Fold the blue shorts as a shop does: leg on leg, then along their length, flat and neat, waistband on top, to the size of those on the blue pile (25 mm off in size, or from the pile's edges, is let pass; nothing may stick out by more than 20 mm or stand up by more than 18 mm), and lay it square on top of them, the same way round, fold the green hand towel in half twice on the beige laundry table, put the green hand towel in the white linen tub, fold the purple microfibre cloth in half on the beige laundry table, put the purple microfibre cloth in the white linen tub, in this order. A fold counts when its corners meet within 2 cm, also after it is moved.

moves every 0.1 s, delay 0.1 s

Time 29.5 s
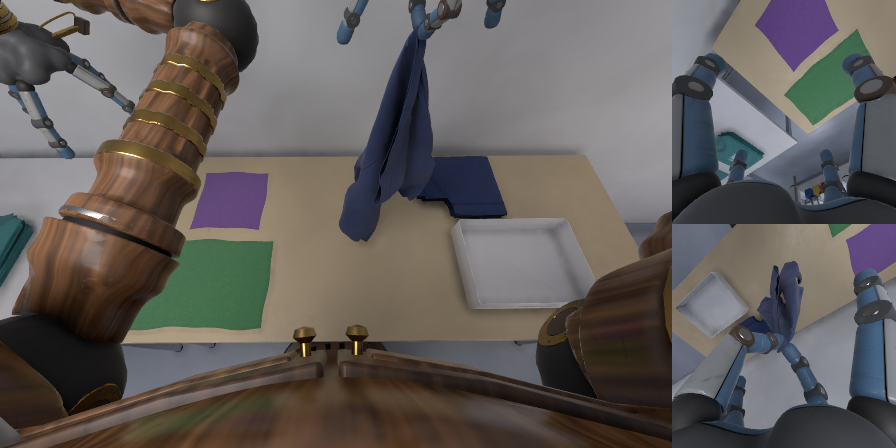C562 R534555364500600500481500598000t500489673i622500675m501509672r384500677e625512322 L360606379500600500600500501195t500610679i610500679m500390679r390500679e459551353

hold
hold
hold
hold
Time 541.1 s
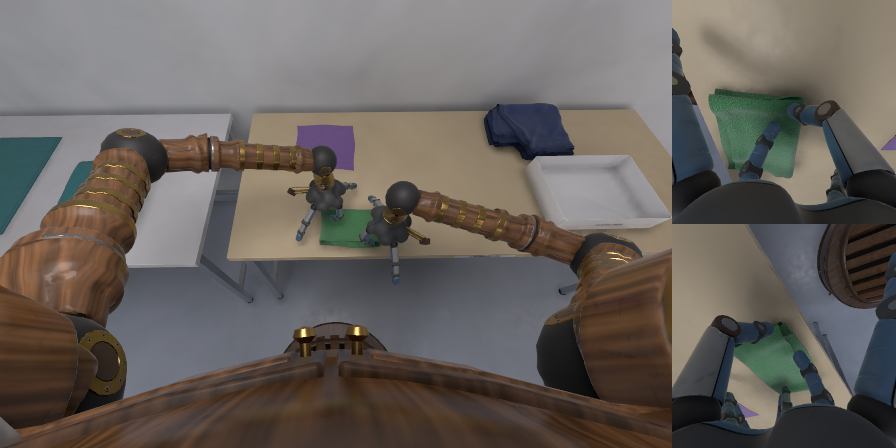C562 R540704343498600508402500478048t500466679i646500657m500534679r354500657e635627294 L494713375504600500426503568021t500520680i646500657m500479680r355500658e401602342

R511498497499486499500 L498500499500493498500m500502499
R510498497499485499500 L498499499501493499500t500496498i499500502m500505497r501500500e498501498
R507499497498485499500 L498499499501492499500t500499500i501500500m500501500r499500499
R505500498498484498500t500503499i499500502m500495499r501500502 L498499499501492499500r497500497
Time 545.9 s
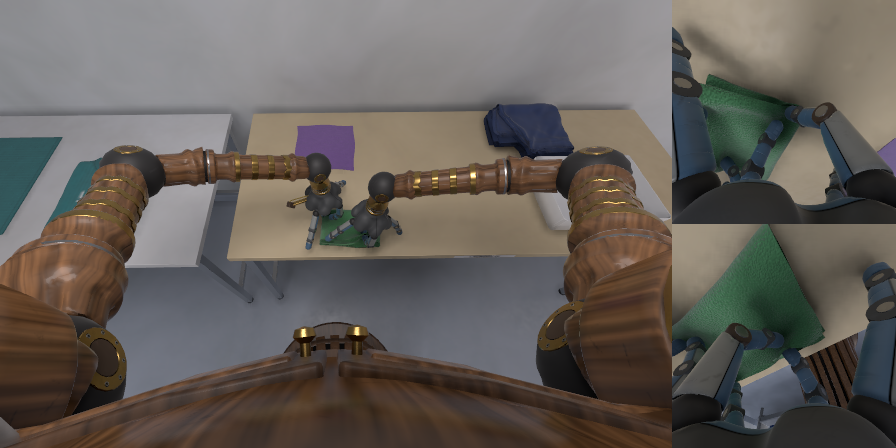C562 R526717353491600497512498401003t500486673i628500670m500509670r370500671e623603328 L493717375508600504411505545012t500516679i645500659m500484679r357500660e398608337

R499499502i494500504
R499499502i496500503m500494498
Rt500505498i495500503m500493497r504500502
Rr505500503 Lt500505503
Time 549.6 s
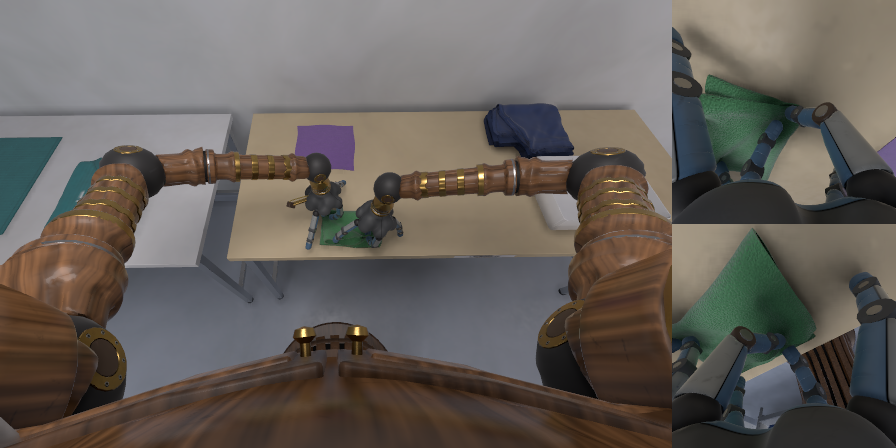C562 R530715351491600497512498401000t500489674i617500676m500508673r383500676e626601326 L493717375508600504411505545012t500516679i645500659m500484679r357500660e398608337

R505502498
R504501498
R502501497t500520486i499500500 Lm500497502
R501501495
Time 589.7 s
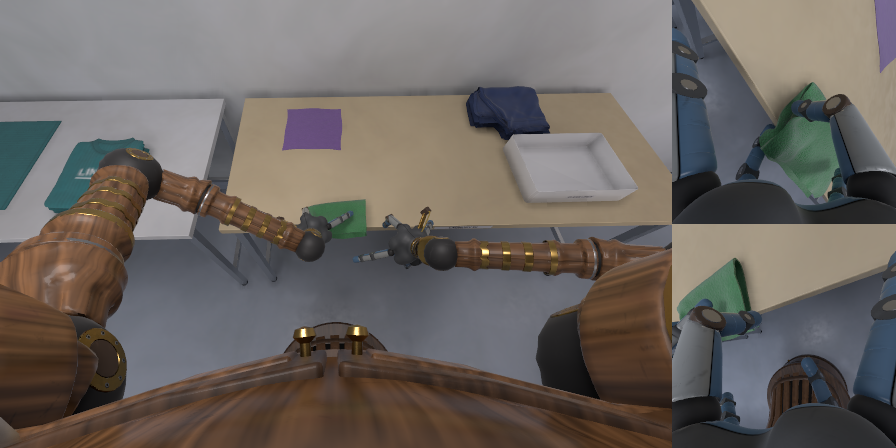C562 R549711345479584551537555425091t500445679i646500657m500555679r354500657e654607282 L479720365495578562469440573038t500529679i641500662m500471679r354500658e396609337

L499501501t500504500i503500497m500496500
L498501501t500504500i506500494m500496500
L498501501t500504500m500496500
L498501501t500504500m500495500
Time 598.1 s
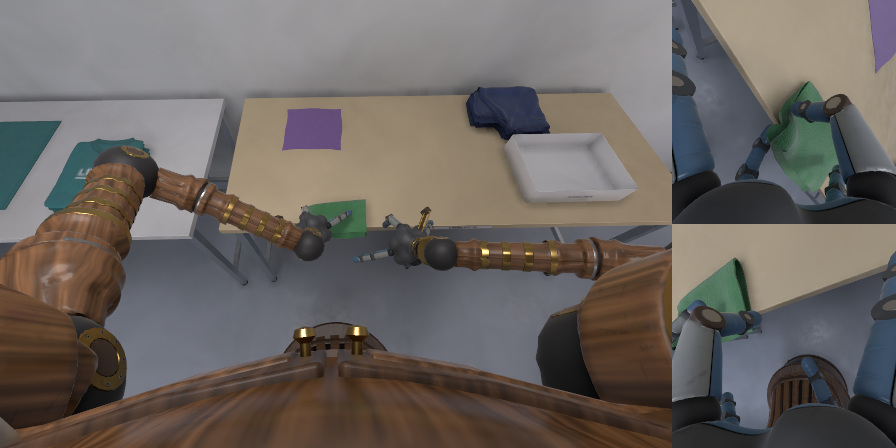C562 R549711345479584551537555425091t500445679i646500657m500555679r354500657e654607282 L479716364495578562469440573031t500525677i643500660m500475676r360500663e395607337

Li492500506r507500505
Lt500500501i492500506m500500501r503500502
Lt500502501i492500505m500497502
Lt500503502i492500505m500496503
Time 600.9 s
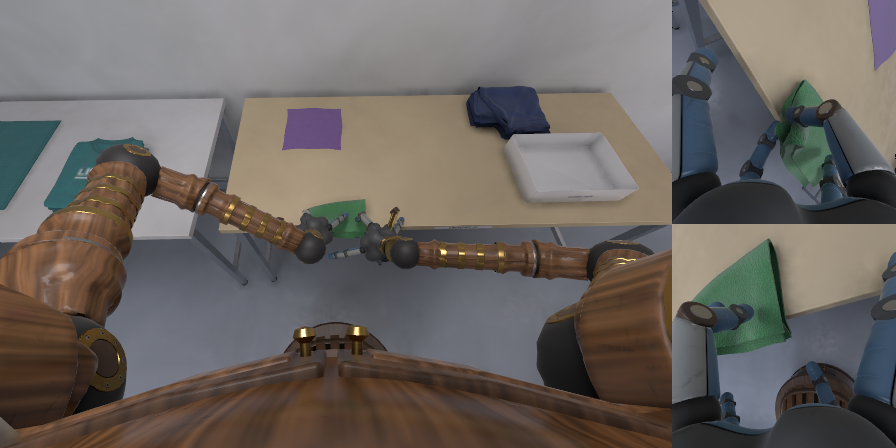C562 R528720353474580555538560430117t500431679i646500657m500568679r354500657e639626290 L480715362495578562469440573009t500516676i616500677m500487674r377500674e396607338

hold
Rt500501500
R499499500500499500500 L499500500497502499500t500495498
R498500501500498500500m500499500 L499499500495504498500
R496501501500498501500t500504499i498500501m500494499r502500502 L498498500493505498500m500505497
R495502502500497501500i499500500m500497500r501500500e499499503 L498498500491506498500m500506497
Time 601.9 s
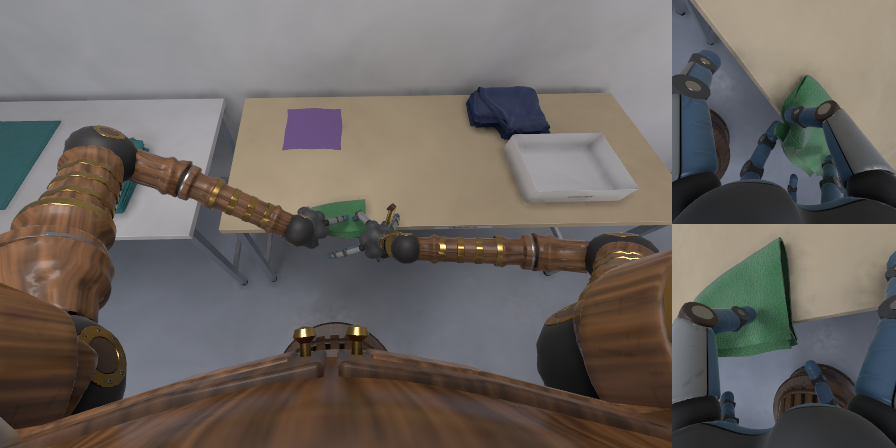C562 R525722357469579552542561433109t500435679i646500657m500564679r355500658e638623294 L480715362506588547477455587009t500515676i615500677m499486675r377500674e390595339

R489500516t500504500i499500501m500496500r500500501 L498498501490507498500t500496498
R489500516t500505500m500495500e488502514 L499498501491506499500m501507496
R490500515t500500501m500499500e489503512 L499499500492505499500e500486504
R492500513t500504499i499500501m500493499r502500502e490501511 L499498500494504499500t500496498
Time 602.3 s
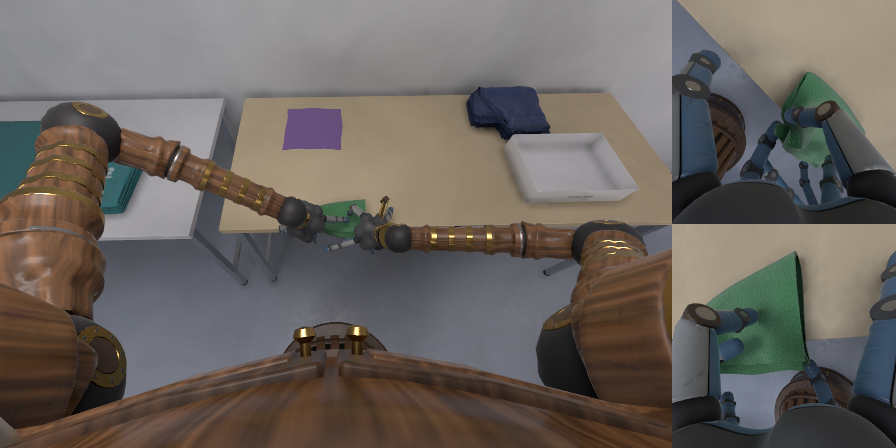C562 R521723364468579552543561433101t500439679i646500658m500560679r355500658e634624300 L480715362512594532486469594009t500514676i615500677m499486675r377500675e389585342

R494499509t500503500i500501500m500498500r499500500e493500509 Le499497500
R496499506t500504499i499500501m500496499r501500501e495500506
R499499504t500500501i500500499m500501500r499500499 L500500498
Rt500502500m500497500r500500499
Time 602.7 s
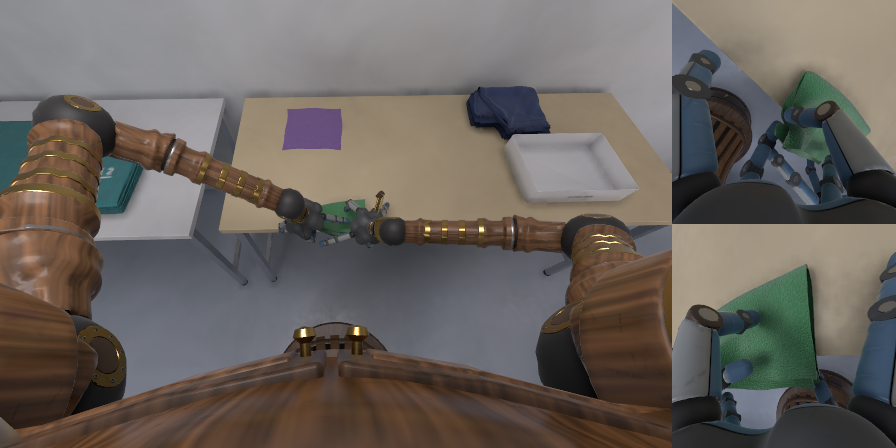C562 R518723369468579552543561433093t500443679i646500658m500556678r354500658e631624304 L480715362514595527490474596008t500514675i615500677m499486675r377500675e388583342

R501499498t500500501m500501501
R501498497t500505500m500496501
R501497497t500503499i504500496m500497499r496500496
R501497497t500502500i505500495m500499500
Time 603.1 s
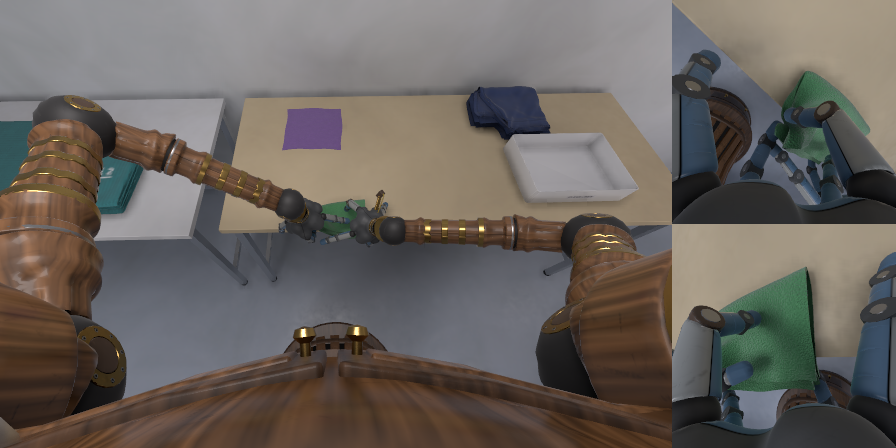C562 R518722369468579552543561433091t500445679i641500662m500555679r359500662e631624303 L480715362514595527490474596008t500514675i615500677m499486675r377500675e388583342

R502498497t500505500m500495500
R502498497t500503500i505500495m500496500r495500496
R501497497t500501500i506500495m500499500r495500495
R500497497t500504500m500496500
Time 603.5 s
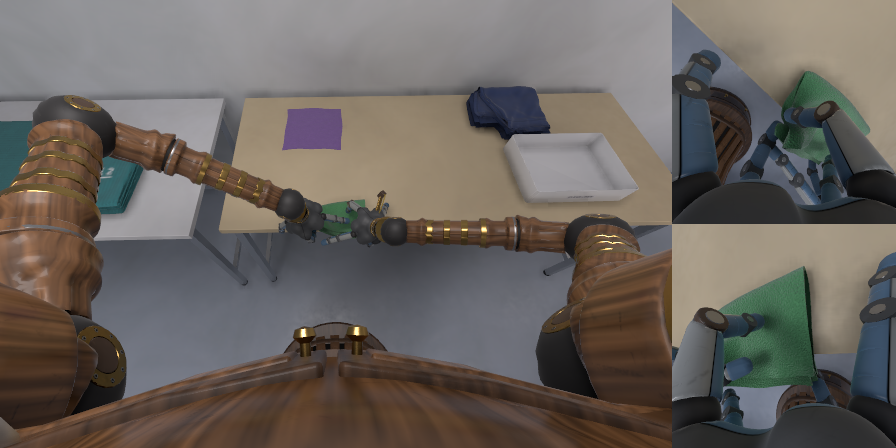C562 R519722368468579552543561433080t500450679i640500663m500550679r359500662e632623303 L480715362514595527490474596008t500514675i615500677m499486675r377500675e388583342

R501497497t500505500m500495500
R501497497t500505500
R501498497t500505500m500495500
R501498496t500505500m500495500
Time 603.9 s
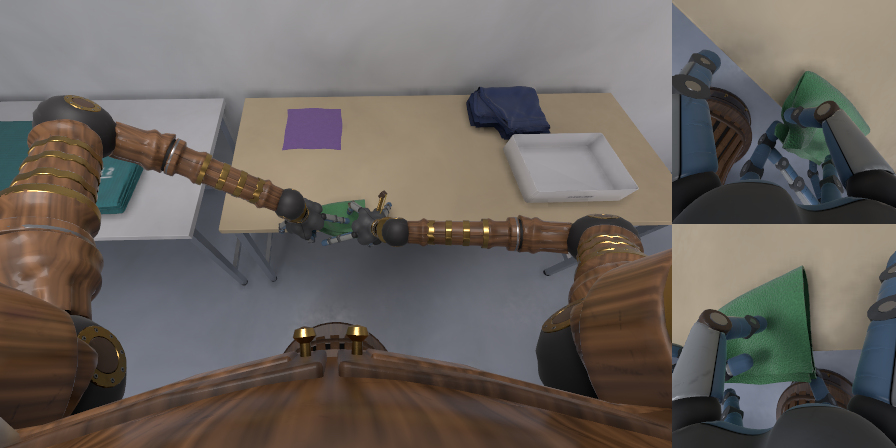C562 R520721367468579552543561433071t500454679i646500658m500546679r359500662e633623302 L480715362514595527490474596008t500514675i615500677m499486675r377500675e388583342

R501497496t500505500m500495500
R501497496t500505500m500495500
R501498496t500505500m500495500
R501498496t500505500m500495500
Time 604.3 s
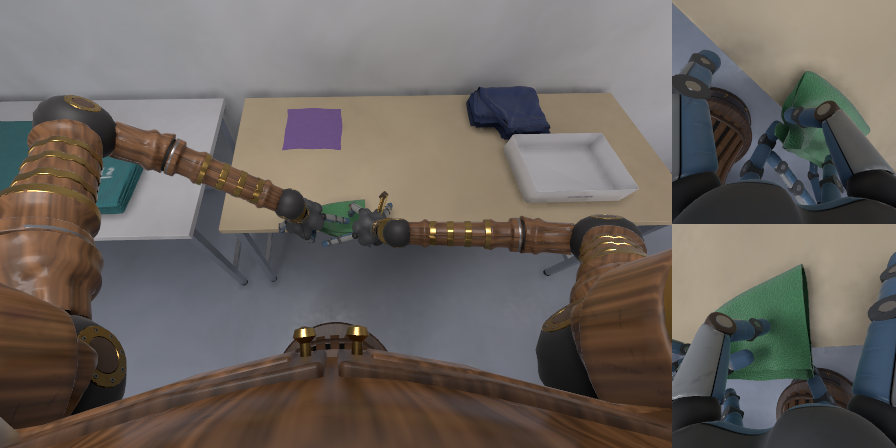C562 R520720366468579552543561433059t500461679i646500658m500540679r360500662e634622302 L480715362514595527490474596008t500514675i615500677m499486675r377500675e388583342

R501497497t500505500m500495500
R501497497t500505500m500495500
R501498497t500504500m500495500
R501498497t500505500m500495500
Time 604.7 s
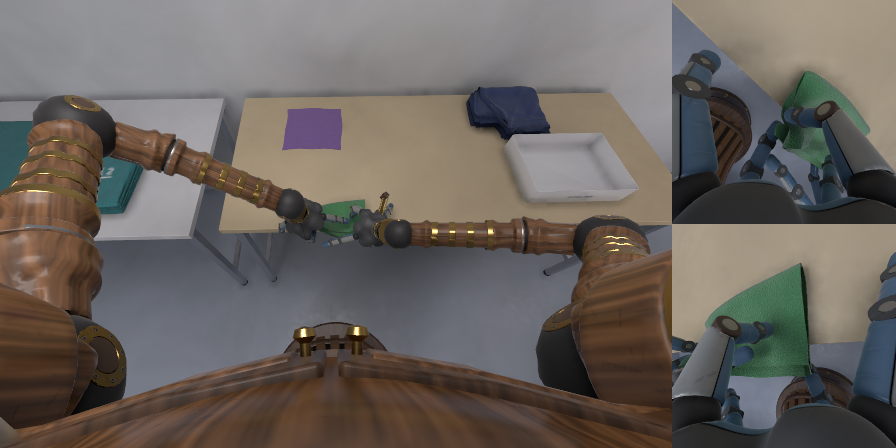C562 R521719365468579552543561433047t500467679i646500658m500534679r360500662e635622301 L480715362514595527490474596008t500514675i615500677m499486675r377500675e388583342

R501497497t500504500m500495500
R501497497t500505500m500495500
R501498497m500495500
R501498497t500503499i499500501m500495498r495500496
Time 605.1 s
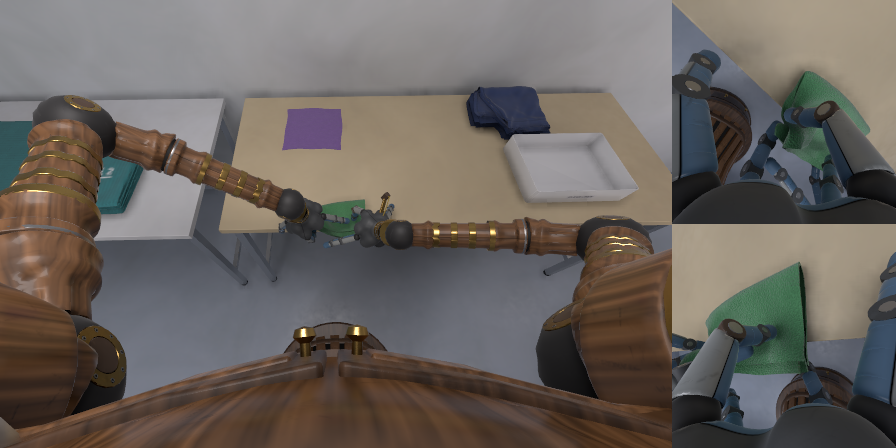C562 R521718364468579552543561433035t500473679i646500658m500529679r360500662e635621301 L480715362514595527490474596008t500514675i615500677m499486675r377500675e388583342

R501497497t500501500i500500499m500499500r494500495
R501497497t500504500m500495500
R501497498i501500499m500496501r497500497
R501498498t500505500m500495500
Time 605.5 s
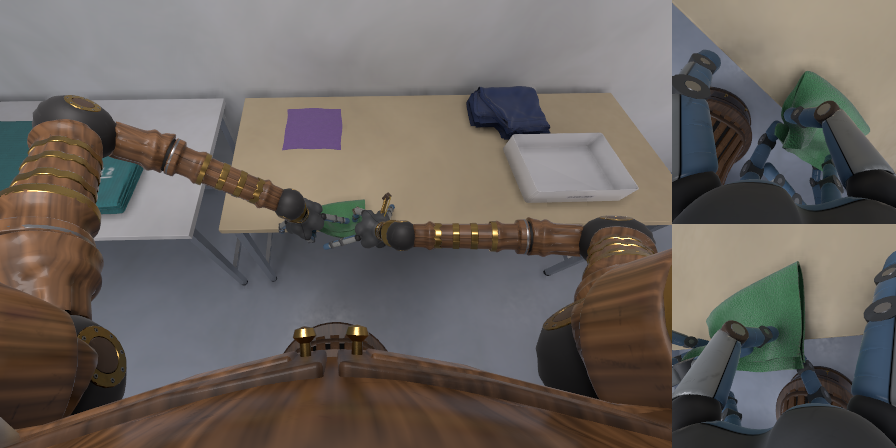C562 R522717363468579552543561433029t500476679i643500660m500525679r355500658e636621300 L480715362514595527490474596008t500514675i615500677m499486675r377500675e388583342

R501498498t500505500m500494500
R501498498t500501500m500498499
Rt500504498i501500499m500492496r502500502
Rt500508495i497500502m500487493r508500506
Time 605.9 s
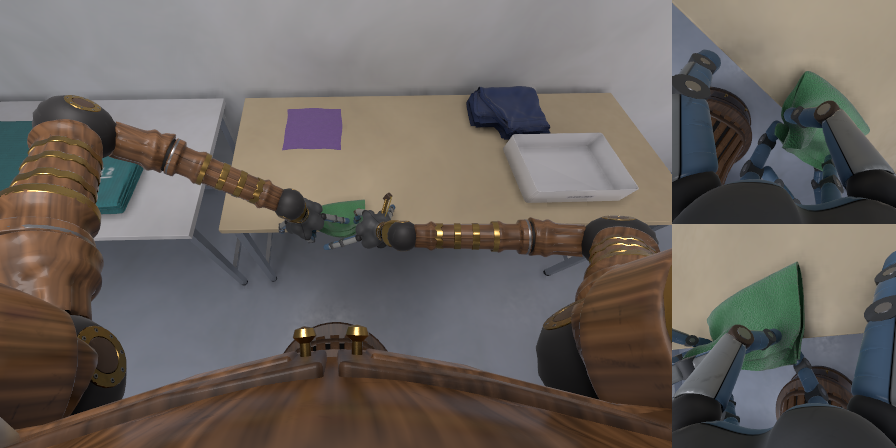C562 R523717362468579552543561433017t500482679i644500660m500519679r354500658e637620300 L480715362514595527490474596008t500514675i615500677m499486675r377500675e388583342

Rt500510495i493500506m500485493
Ri492500506r508500506
Ri494500504r508500506
Ri495500503r508500505
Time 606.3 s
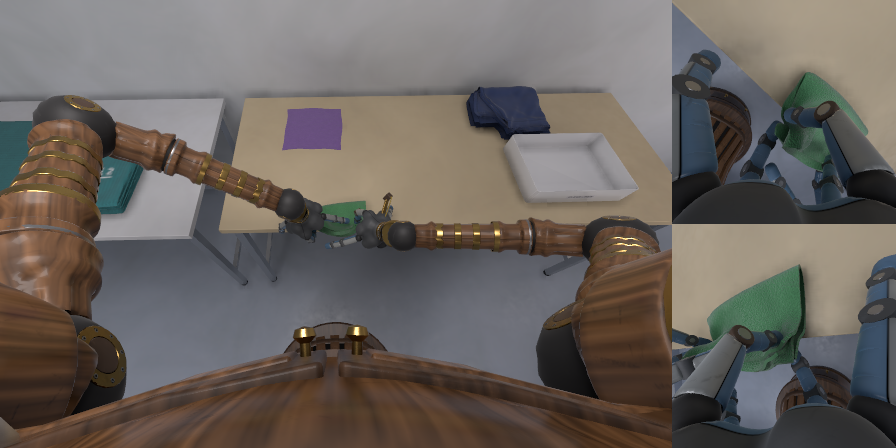C562 R523717362468579552543561433008t500484677i636500666m500512676r362500664e637620300 L480715362514595527490474596008t500514675i615500677m499486675r377500675e388583342

Rt500508496i493500505r508500505
Ri492500505r508500505
Ri494500503r508500505
Ri499500500r508500505
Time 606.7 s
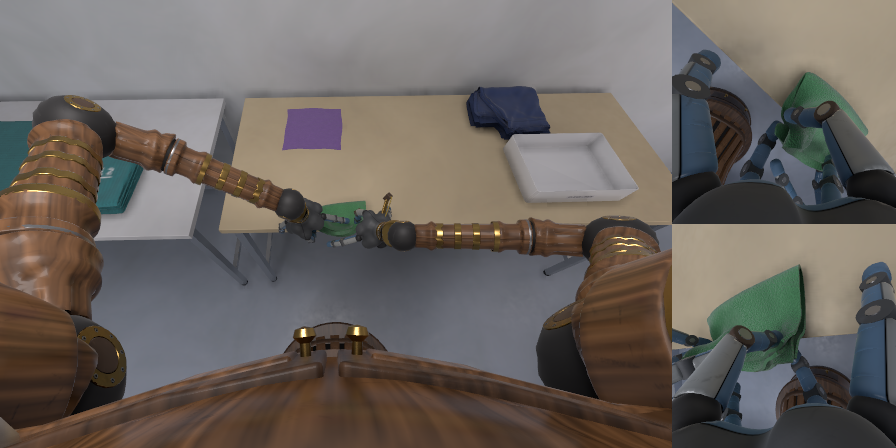C562 R523717362468579552543561433008t500485678i628500672m500512676r372500671e637620300 L480715362514595527490474596008t500514675i615500677m499486675r377500675e388583342

Ri497500501r509500504
R500497499i495500503r507500503 L500497499
R500494500i494500503e500498502 L500494500501499500500
R500491501e501497502 L499492500503498501500
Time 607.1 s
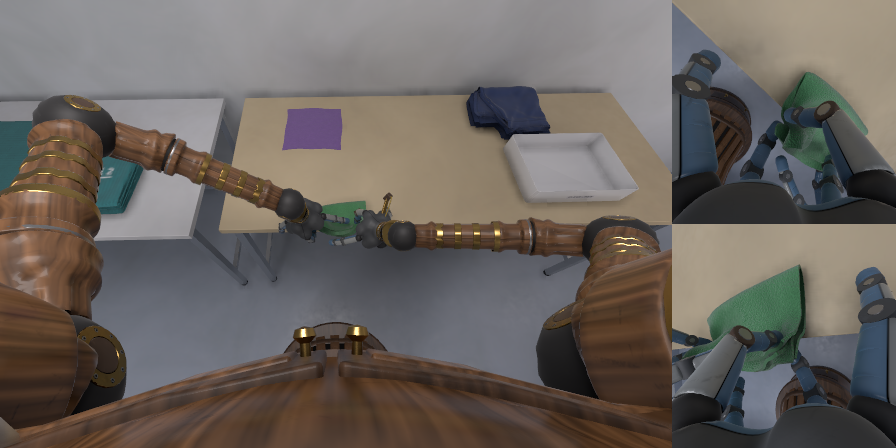C562 R523716362468579552543561433008t500485678i622500674m500512676r383500676e637620300 L480714362514595527490474596008t500514675i615500677m499486675r377500675e388583342

R499490501 L499491500504498501500
R499488501i498500501 L499489500504499501500
R500487501i498500501 L499487500504498501500
R500485502i498500501 L499486501505497501500
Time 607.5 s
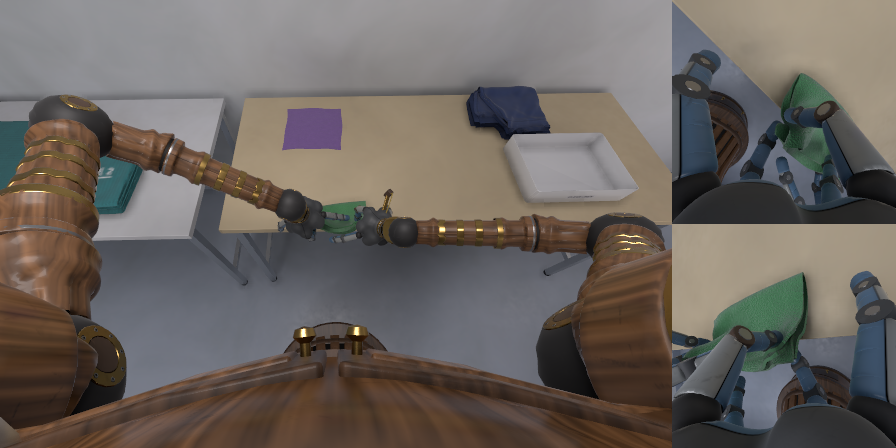C562 R523712363468579552543561433008t500485678i618500676m500512676r384500677e638618301 L480710363512594532487470594008t500514676i615500677m499486675r377500675e387583342

R499484503 L500485501505497501500
R500483504i499500500 L500484502505498501500
R500482503e502489507 L500483502506498502500
R499480504i499500500e502489507 L500482503507497502500
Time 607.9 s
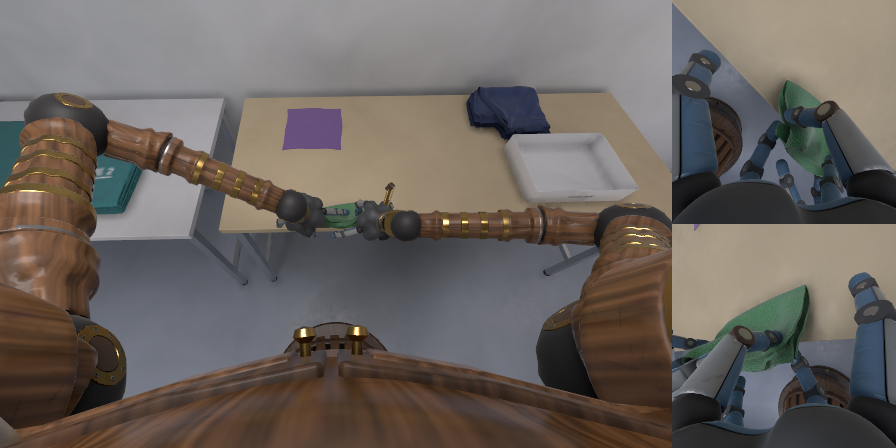C562 R523705365468579552543561433008t500485678i616500677m500512676r384500677e639613303 L480704364509592539484463591008t500514676i615500677m500487675r377500675e387582341

R500480505e501487508 L500481503507496502500
R500479506e501486509 L499481504507496502500
R500479507e501485510 L499480504507497502500
R499479507e501485510 L499480506507497502500
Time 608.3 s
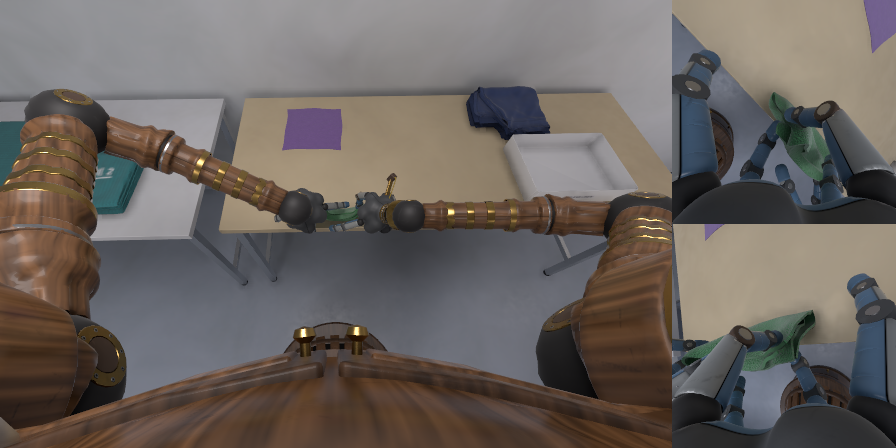C562 R523697367468579552543561433008t500484678i615500677m500512676r384500677e641608306 L479696366504587548481453586008t500515676i615500677m500487674r377500675e388581342

R499478507e501485509 L499480506507496503500
R500478508e501484509 L499480506507496503500
R500478509e500483510 L500479507507497502500
R499479509e500483510 L500479508505498502500
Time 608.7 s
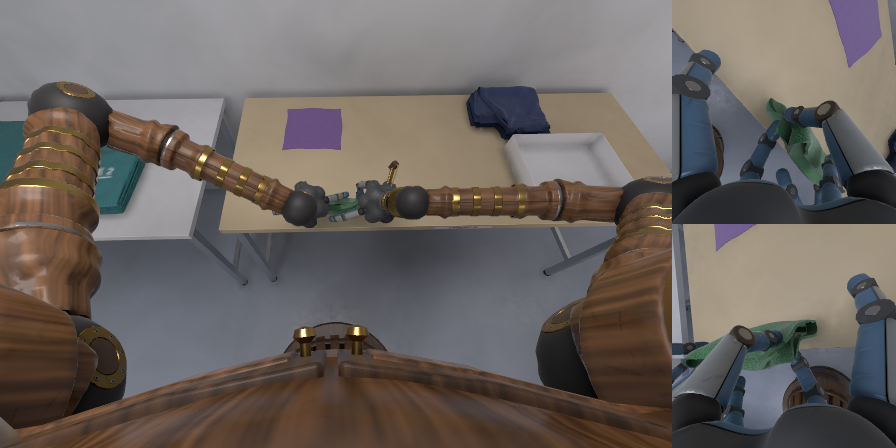C562 R523688371468579552543561433008t500484678i615500677m500512676r384500677e641601310 L479687369499582557478444580008t500515676i615500677m500488674r377500675e390578344

R499479509e500483510 L499480508503499502500
R500479508e500483509 L499481508502499501500
R499479509e499483509 L499481509
R499481509e498483509 L498481508
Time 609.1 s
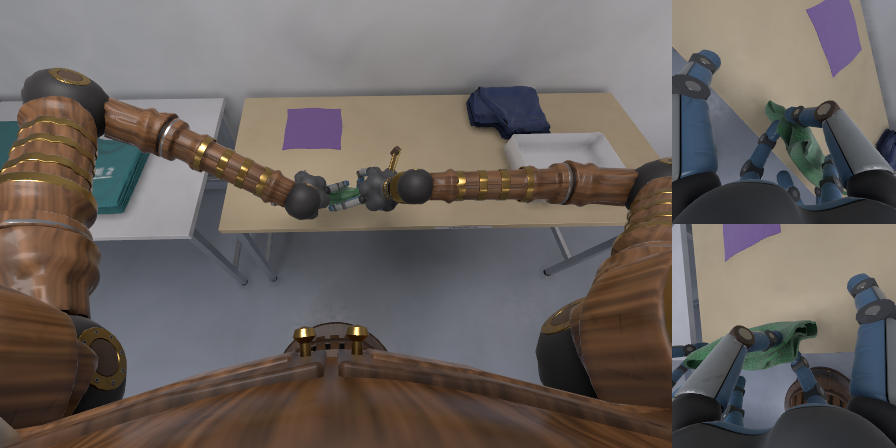C562 R523678375468579552543561433008t500484678i615500677m500512676r384500677e642593313 L479677374496579562478439576008t500515676i615500677m500488674r377500675e392573345

R499482509e498485508 L498482508
R499483508e498487507 L498484508
R499484508 L499484508
R499485507 L499485507
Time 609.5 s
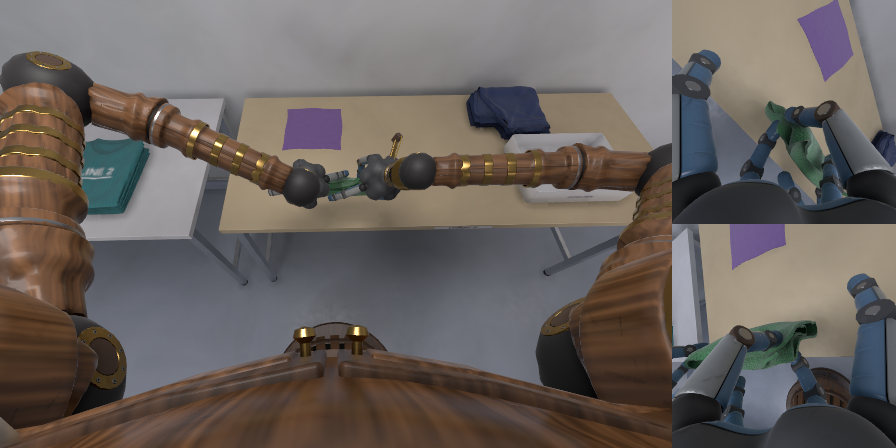C562 R523671380468579552543561433008t500484678i615500677m500512676r384500677e642587316 L479670378495579562477439576008t500515676i615500677m500488674r377500675e390567345

R499487506 L499487506
R500489506 L499489506
R500490505 L499490505
R499491504 L499492503
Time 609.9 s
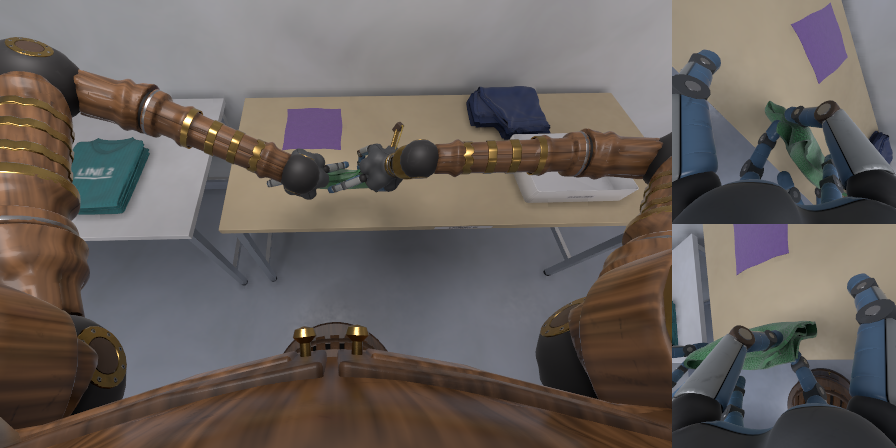C562 R523665383468579552543561433008t500484678i615500677m500512676r384500677e641582318 L479665381495579562478439576008t500515676i615500677m500488674r377500675e389563345

R499494502 L499495502
hold
hold
hold
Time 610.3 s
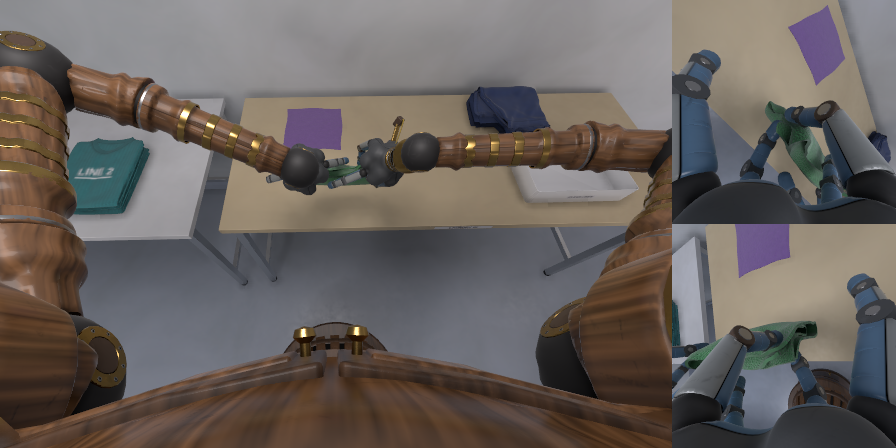C562 R523663385468579552543561433008t500484678i615500677m500512676r384500677e641579319 L479662383495579562478439576008t500515676i615500677m500488674r377500675e389561345

hold
B501499499
B504497496
L500499499 B508493492
B513489489
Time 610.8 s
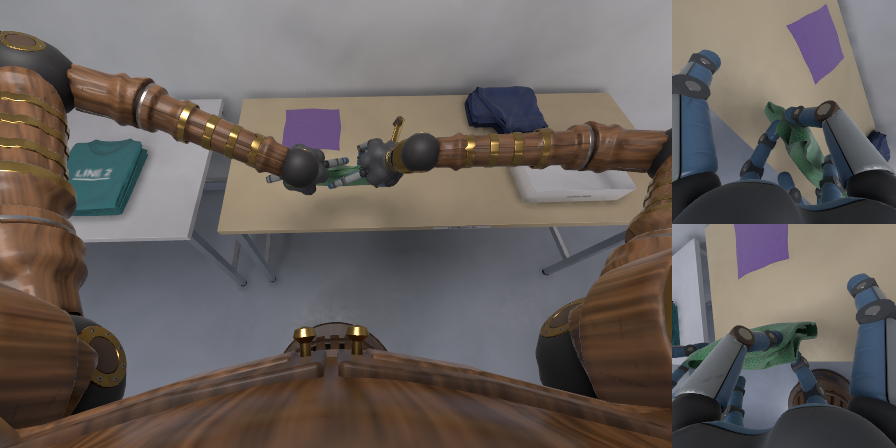C562 R523663385468579552543561433008t500484678i615500677m500512676r384500677e641579320 L479662383496579562477439576008t500515676i615500677m500488674r377500675e389561344

B516486485
B520483482
B523480478
B526477475
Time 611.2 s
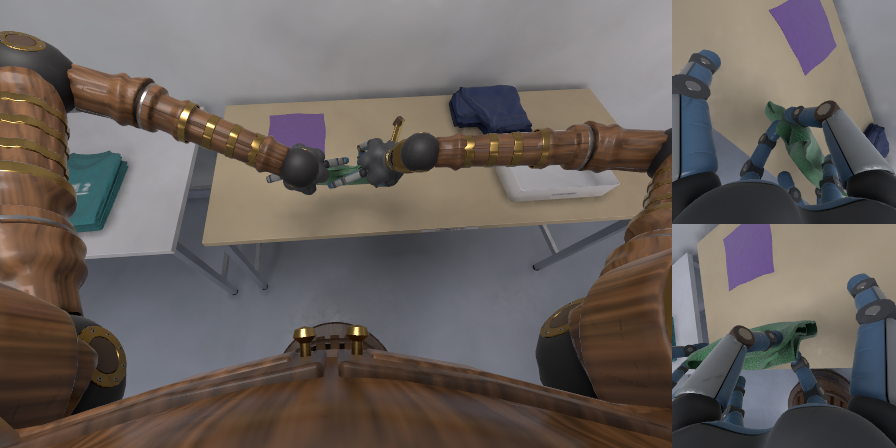C562 R523663385468579552543561433008t500484678i615500677m500512676r384500677e640579319 L479662383496579562477439576008t500515676i615500677m500488674r377500675e387561343

B529475472
B532472470
B534469467
B537467465
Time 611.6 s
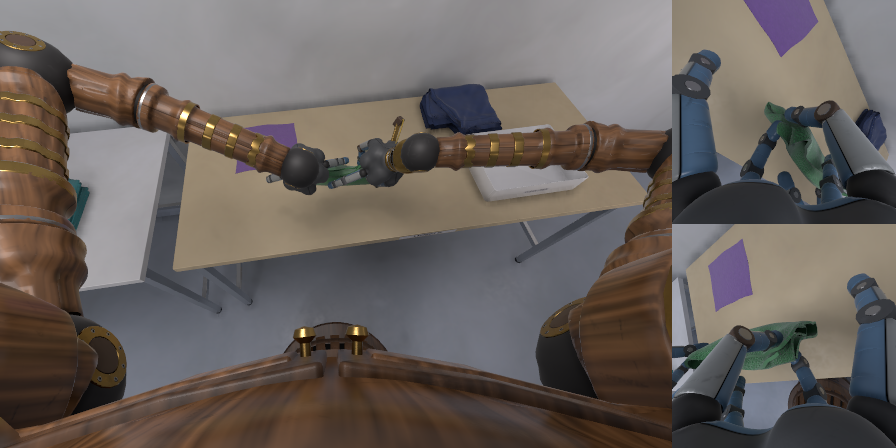C562 R523663385468579552543561433008t500485678i615500677m500512676r384500677e639579319 L479662383496579562477439576008t500515676i615500677m499488674r377500675e386561341

B539465463
B541463461
B542462459
B544461458
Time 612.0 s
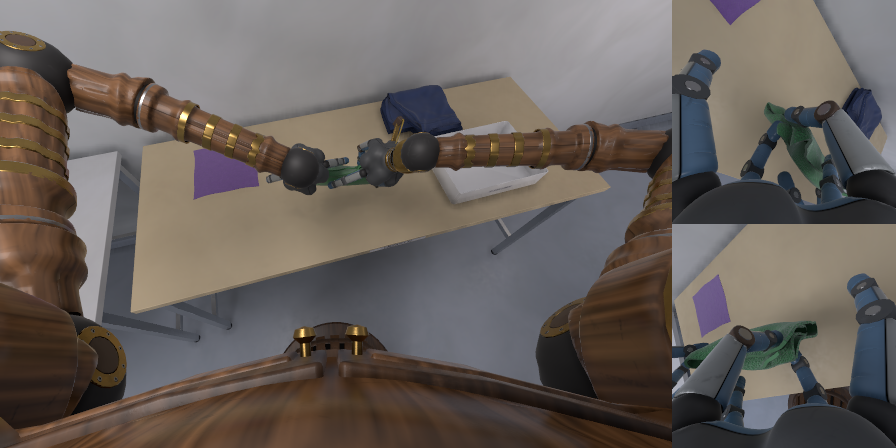C562 R523663385468579552543561433008t500485678i615500677m500512676r384500677e638579319 L479662383495579562477439576008t500515676i615500677m499488674r377500675e385561340

B545460457
B545459457
B545458456
B545458456
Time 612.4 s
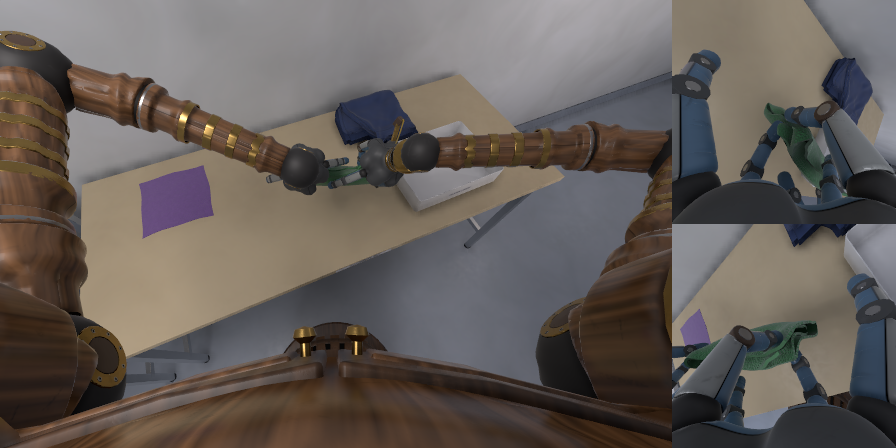C562 R523663384468579552543561433008t500485678i615500677m501512676r384500677e638579318 L479663382495579562477439576007t500515676i615500677m499488674r377500675e385561340

B545459456
B545460457
B544461458
B543461459
